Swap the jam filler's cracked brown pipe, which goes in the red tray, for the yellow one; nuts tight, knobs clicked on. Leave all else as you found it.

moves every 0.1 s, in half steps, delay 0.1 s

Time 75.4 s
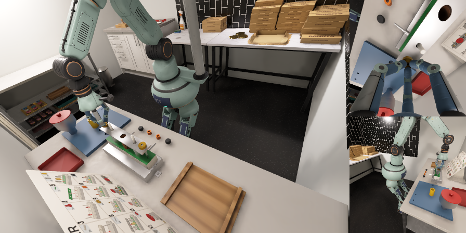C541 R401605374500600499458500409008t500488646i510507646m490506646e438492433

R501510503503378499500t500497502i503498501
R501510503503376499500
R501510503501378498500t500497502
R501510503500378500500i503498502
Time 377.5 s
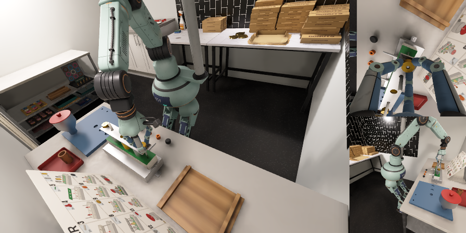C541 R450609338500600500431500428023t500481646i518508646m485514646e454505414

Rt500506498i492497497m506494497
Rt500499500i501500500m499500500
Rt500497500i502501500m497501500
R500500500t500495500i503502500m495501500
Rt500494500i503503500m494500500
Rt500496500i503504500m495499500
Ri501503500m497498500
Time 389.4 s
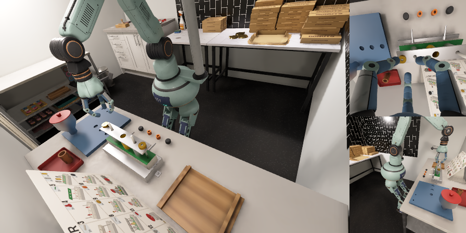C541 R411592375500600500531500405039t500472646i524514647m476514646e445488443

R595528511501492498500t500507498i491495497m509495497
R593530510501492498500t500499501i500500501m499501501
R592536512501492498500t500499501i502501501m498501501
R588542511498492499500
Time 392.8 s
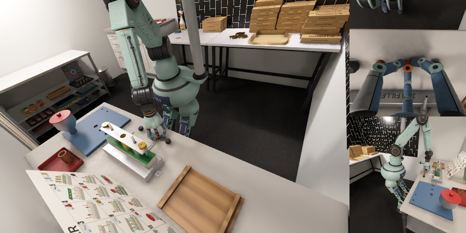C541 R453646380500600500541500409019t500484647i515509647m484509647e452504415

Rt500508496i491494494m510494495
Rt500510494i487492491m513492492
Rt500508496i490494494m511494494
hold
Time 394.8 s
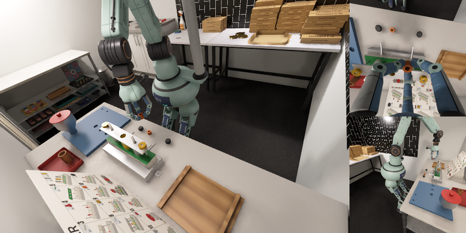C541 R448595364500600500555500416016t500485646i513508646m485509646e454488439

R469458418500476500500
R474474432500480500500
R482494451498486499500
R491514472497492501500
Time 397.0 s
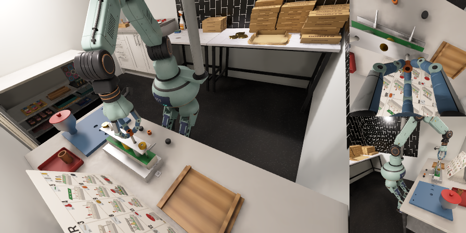C541 R441597346500600500570500429016t500485646i513508646m485509646e451498423

R500510500
R500510500
R500510500
R500512500
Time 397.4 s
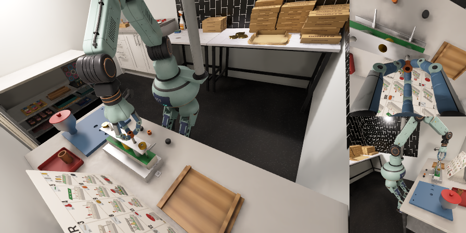C541 R441600345500600500570500429016t500485646i513508646m485509646e451498422

R500512500
R500510500
R500510500
R500512500
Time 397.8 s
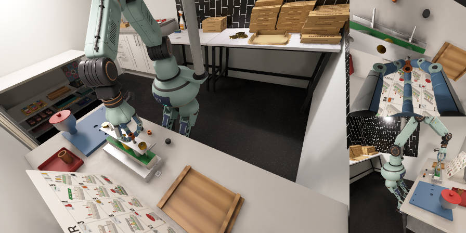C541 R441602345500600500570500429016t500485646i513508646m485509646e451499421

R500512500
R500512500
R500512500
R500512500
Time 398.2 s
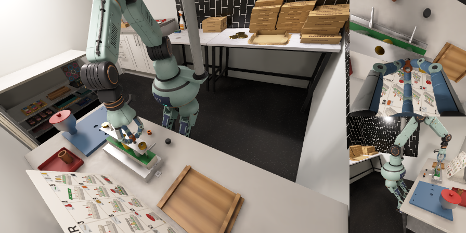C541 R441605345500600500570500429016t500485646i513508646m485509646e450500420

R500510500
R500510500
R500512500
R500512500
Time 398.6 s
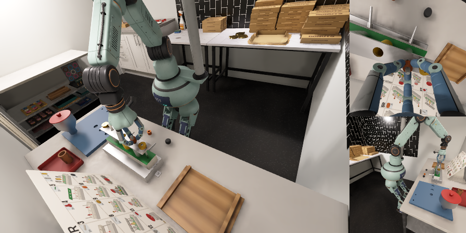C541 R441607345500600500570500429016t500485646i513508646m485509646e450501419

R500512500
R502510501
R501510503
Rt499511494i488492493
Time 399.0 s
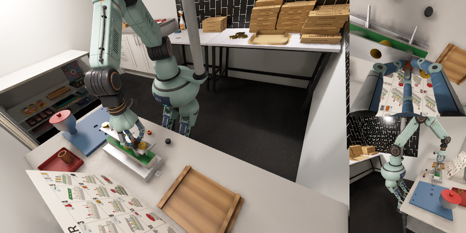C541 R441610345500600500570500429016t500485646i513508646m485509646e450501418

R500500500
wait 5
Rt500507497i492495496m509494496
Rt500502499i498499499m502499499
Rt500498500i501501500m499501500
Rt500497500i503502500m497502500
Rt500496500i504502500m496502500
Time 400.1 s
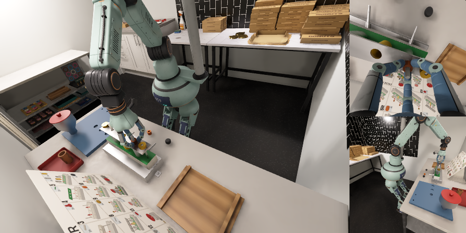C541 R441609345500600500570500429018t500484646i514509646m484509646e450501418

hold
Rt500496500i503501500m499501500
Rt500497500i502501500
R500496500
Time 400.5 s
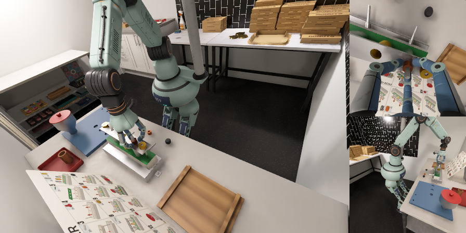C541 R441610345500600500570500429026t500480646i518510646m480511646e450502418

R500486500
R500472500t500499500
R500460500
R500452500
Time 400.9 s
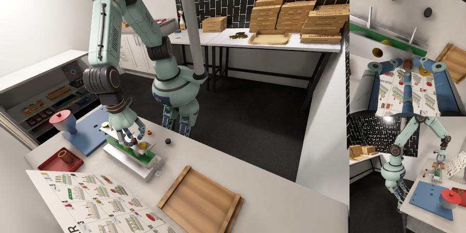C541 R441607346500600500570500429028t500478646i519511646m481512646e450500420

R500450500
R499446502
R499434509
R500442528500504500500t500499500i502501500m499500500
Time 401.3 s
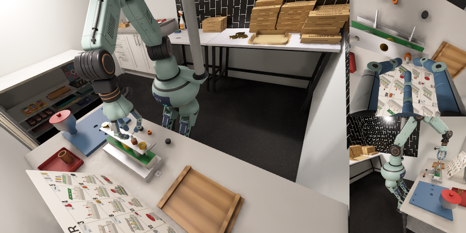C541 R441595346500600500570500429029t500477646i519511646m481512646e451497424

R499480562500514500500
R498522589500522500500
R499538598500524500500
R499540598503524499500
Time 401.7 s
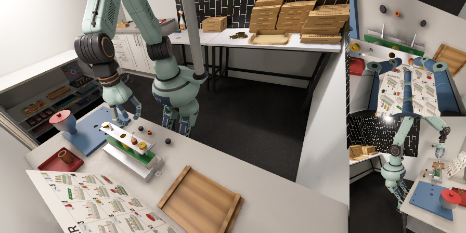C541 R441591358500600499563500422031t500477646i521512646m480512646e452490435

R499544598503524499500
R498552591500522500500
R500566581500520500500
R499576566502516501500
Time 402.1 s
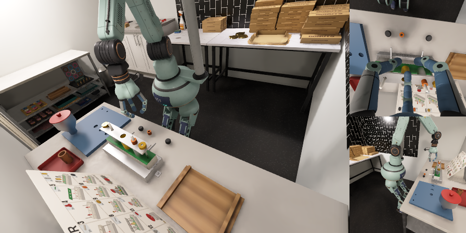C541 R440601379500600499548499412031t500477646i521512646m480512646e452485446

R499588546502510501500
R500596528
R501594514
R500584507
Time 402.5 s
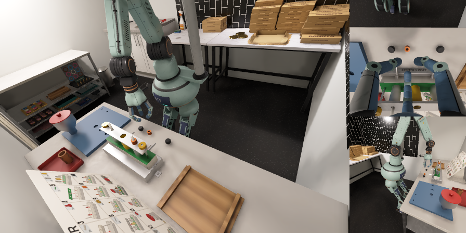C541 R440618389500600500541500409031t500476646i521512646m480512646e450488440

R501562503
R500536500
R500516500
R500504500
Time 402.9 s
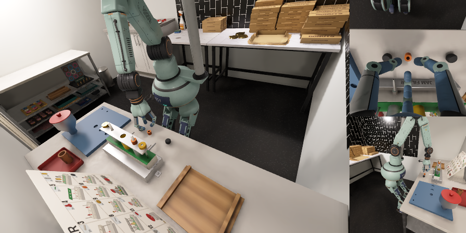C541 R440634390500600500541500409031t500476646i521512646m480512646e447495429

hold
hold
hold
R501512498
R503526499
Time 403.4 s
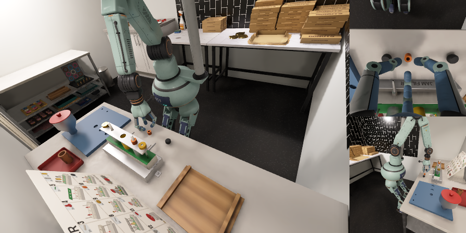C541 R440635390500600500541500409031t500476646i521512646m480512646e447495428

R503536499
R502540501
R500536500
R500526500
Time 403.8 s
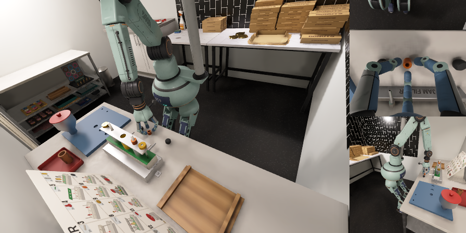C541 R441643390500600500541500409031t500476646i521512646m480512646e445499422

hold
R500504500
hold
Rt500504500i496498500m504498500
hold
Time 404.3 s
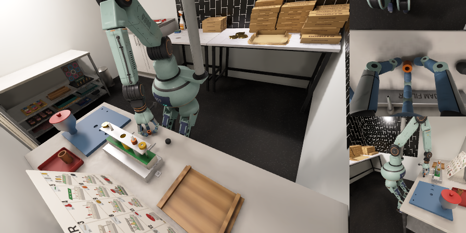C541 R441646390499600500541500409031t500476646i521512646m480512646e444502420

Rt500504500
Rt500504500i496498500m504498500
Rt500504500i496498500m504498500
Rt500504500i496498500m504498500
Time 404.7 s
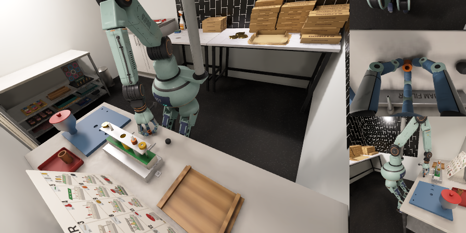C541 R441646390499600500541500409022t500481646i517510646m484510646e444502420

Rt500500501i496497500m499500500
Rt500503498i495497497m505497497
Rt500508496i490494494m510494494
hold
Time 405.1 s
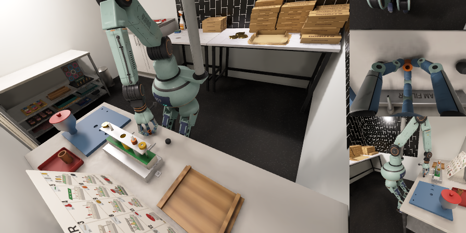C541 R441646390499600500541500409018t500483647i514508647m485509647e444502420

Ri492495496
Rm509495496
hold
hold
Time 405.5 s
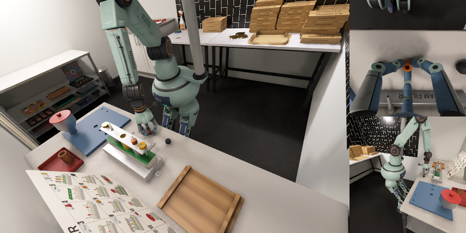C541 R441646390499600500541500409016t500483646i514508646m486508646e444502420

R500482500
R500462500
R500438500
R500420500
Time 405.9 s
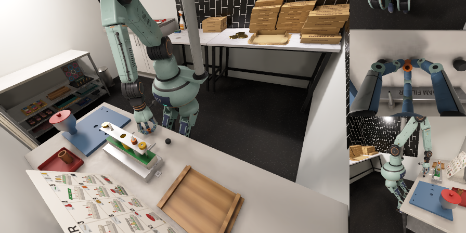C541 R441643390499600500541500409016t500484646i514508646m486508646e445499423

R498404499t500508496i492494495m509494495
R497394498t500509496i490493495m510493495
R489394491t500510495i489493494m512492494
R478398483t500511495i488492493m512492493
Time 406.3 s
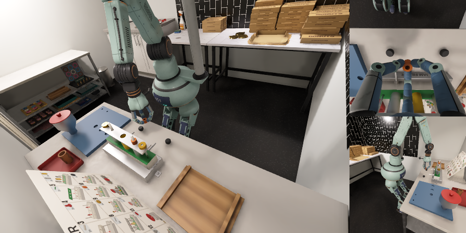C541 R440621390499600500541500409016t500484646i514508646m486508646e450488439

R462406469501510498500
R446418457501522498500
R431432447502526501500
R425446443502526501500
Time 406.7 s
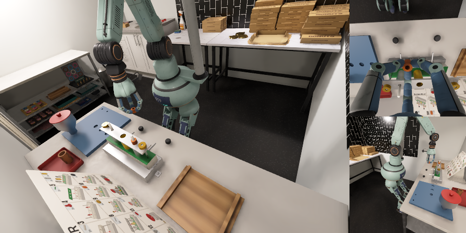C541 R433600384501600500534500406016t500484646i514508646m487508646e451484449

R423452442500526500500
R428458445499526502500
R443474455499520502500
R456494468499514502500
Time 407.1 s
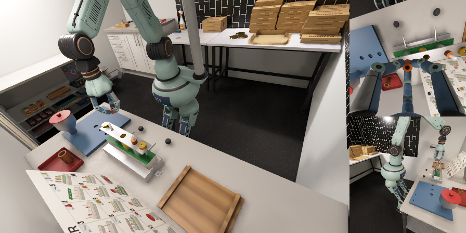C541 R417589372501600500515500401016t500484646i514508646m487508646e446487443

R474512481500508500500
R491524492500504500500
R498518499
R500506500
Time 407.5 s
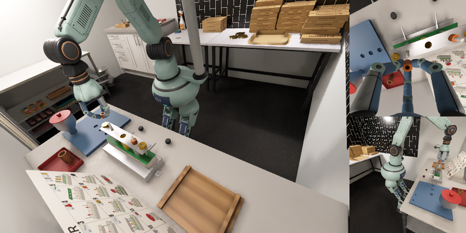C541 R411590367501600501508500400016t500484646i514508646m487508646e443491438

hold
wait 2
R500502500
R502508501
R502512501
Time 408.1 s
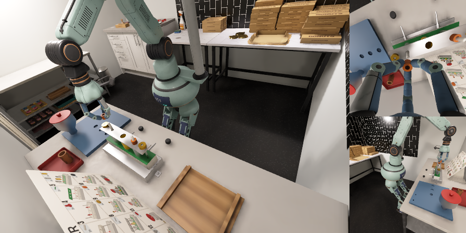C541 R410591367500600500507500400016t500484646i514508646m487508646e443491437

R500512500
R500510500
R500510500
R500512500
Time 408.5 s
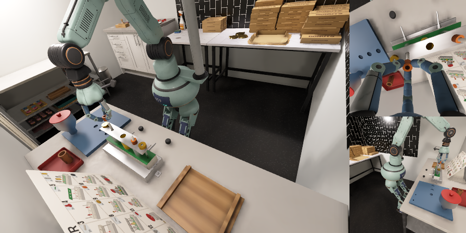C541 R411594367500600500507500400016t500484646i514508646m487508646e442491437

R500512500
R500512500i489491494m511492494
R500512500
R500512500
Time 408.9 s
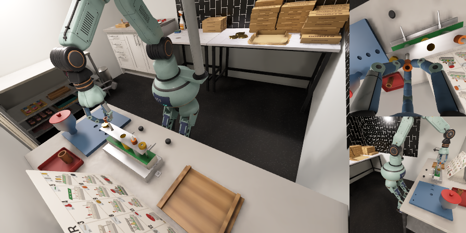C541 R411597367500600500507500400016t500484646i514508646m487508646e442492436

R500510500
R500510500
R500512500
R500512500
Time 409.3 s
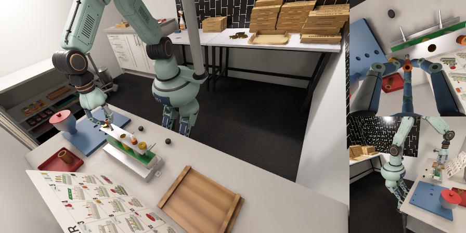C541 R411599367500600500507500400016t500484646i514507646m487508646e441492435

R500510500
R500510500
R500512500
R500512500
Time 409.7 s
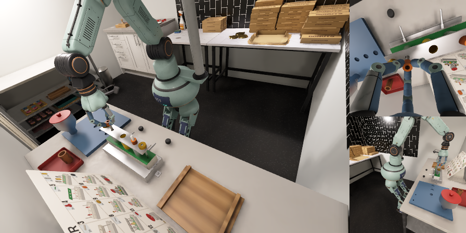C541 R411601367500600500507500400016t500484646i514507646m487508646e441493434

R500512500
R500512500
R500510500
R502510501t500512494i489492493m510491494
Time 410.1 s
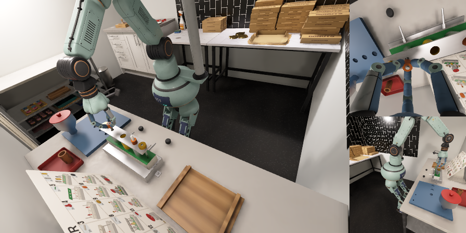C541 R411604367500600500507500400016t500484646i514507646m487508646e440494433

R502512501
R500512500
R500512500
R500510500
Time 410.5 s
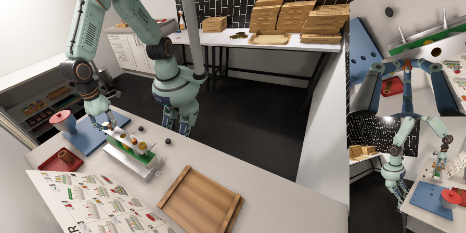C541 R411607367500600500507500400016t500484646i513508646m486507646e440495432

R500510500
R499512502
R499512502
R500508500
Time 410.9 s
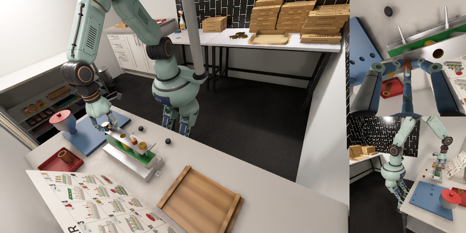C541 R411609367500600500507500400016t500484646i514508646m486507646e439496431

R500500500
hold
hold
hold
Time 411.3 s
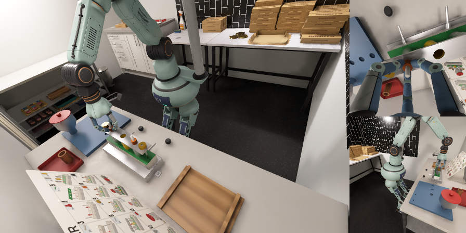C541 R411609367500600500507500400016t500484646i514508646m486507646e439496430

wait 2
Rt500509496i492493495m509493495
Rt500503498i497497498m504497498
Rt500499500i501500500m499500500
Rt500497500i502501500m497501500
Rt500495500i504502500m496502500
Rt500496500
Ri503502500m497502500
Rt500499500m498502500
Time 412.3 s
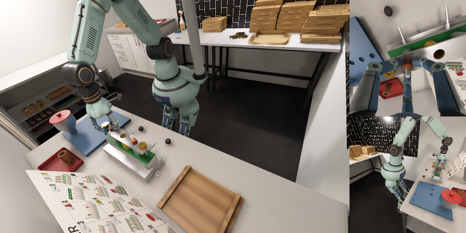C541 R411610367500600500507500400025t500478646i518510646m482509646e439496430

R500498500t500499500i502501500
R500488500i502501501m499501501
R500478500
R500464500t500499501
R500456500
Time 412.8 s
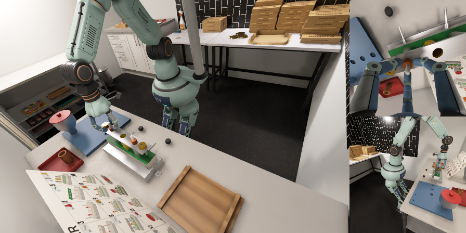C541 R411607367500600500507500400030t500477646i520512647m480511647e440495431

R500450500
R501448498
R507440500
R518434501500498500500
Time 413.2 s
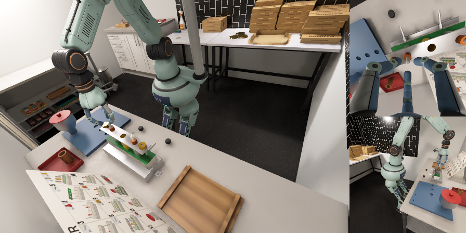C541 R411596367500600500507500400031t500476647i520512647m480511647e442492436

R549464503500490500500
R581504503500480500500t500496500i503502500m496502500
R595528504500476500500
R598532506500476500500i503502500
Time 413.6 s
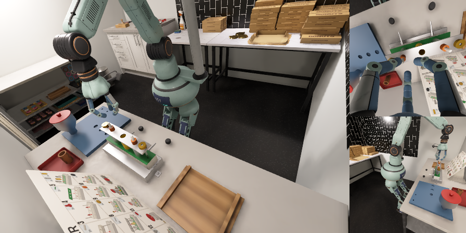C541 R421589368500600500515500401032t500476647i521512647m480512647e447488441

R598532506501478498500
R598534506501478498500
R596538505501476498500
R592542504501476498500
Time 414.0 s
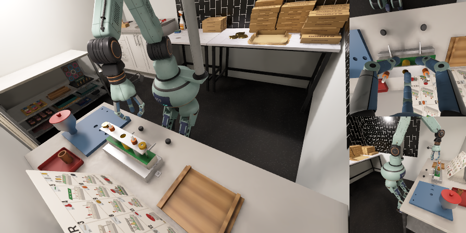C541 R443596369500600500532500405039t500473647i524514647m476513647e453487441

R583556504498478499500
R571570504498482499500
R553586505501488498500
R533592503
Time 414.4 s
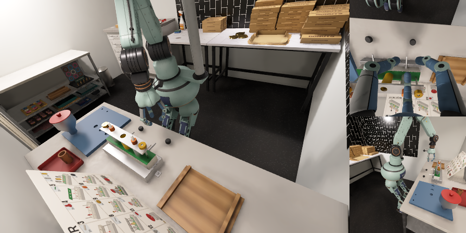C541 R459607370499600500546500411039t500473647i524514647m476513647e457489435

R518592501
R508588502
R500566500498500499500
R499544502
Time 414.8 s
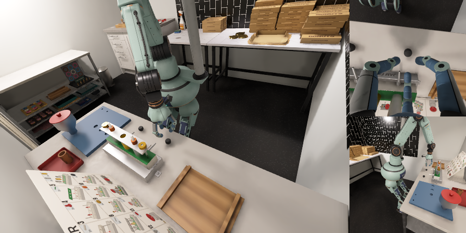C541 R466629370500600501549501413039t500473647i524514647m476513647e459497422

R499522502
hold
hold
hold
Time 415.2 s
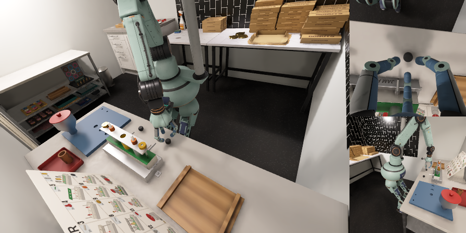C541 R466635370500600500549500413039t500472647i524514647m476513647e459501418

hold
R503512502
R505524503
R505534503
R503540502
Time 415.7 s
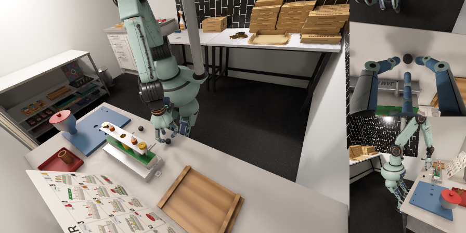C541 R466638371500600500549500413039t500472647i524514647m476513647e459502416

R501536503
R500526500
R500512500
R500504500
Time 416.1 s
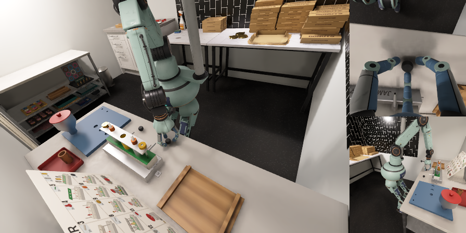C541 R467645371500600500549500413039t500472647i524514647m476513647e460506411

hold
Rt500506500i495497500m505497500
hold
Rt500506500i495497500m505497500
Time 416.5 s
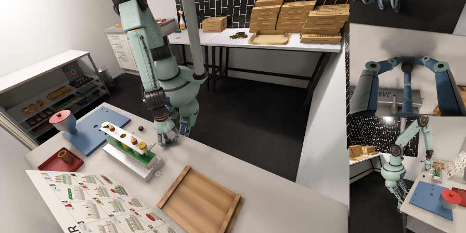C541 R467645371500600500549500413034t500475647i522513647m478512647e460507411

Rt500506500i495497500m506497500
Rt500506500i495497500m506497500
Rt500501499i495497499m501499499
Rt500505498i494496497m507496497
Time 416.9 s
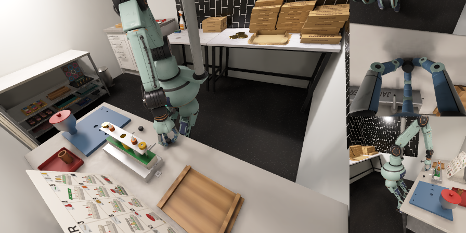C541 R467645371500600500549500413025t500481648i518510648m482511648e460507411

Rt500512494i486492492m515491491
Rt500518491i479488487m522487487
Rt500519491i478488487m523487486
Rt500518491m522487487
